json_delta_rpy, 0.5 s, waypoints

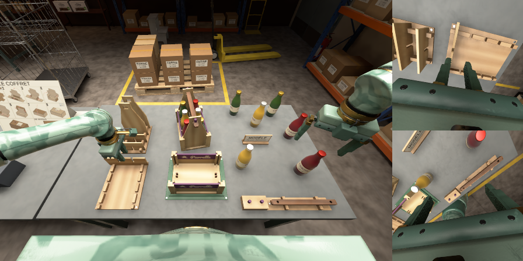R 360 -377 309, 0 0 -100, -48 -88 0, 110. L 416 307 135, 1 0 -100, -100 0 -1, 28. Base. Head 0 52. Camera 106 0 692, 62 0 -78, 0 -100 0

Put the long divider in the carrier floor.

{"right": {"position": {"x": 0.1, "y": -0.1, "z": -0.1}}, "left": {"position": {"x": 14.2, "y": 37.4, "z": -38.3}, "rotation": {"roll": 0.5, "pitch": -0.5, "yaw": 0.0}}}
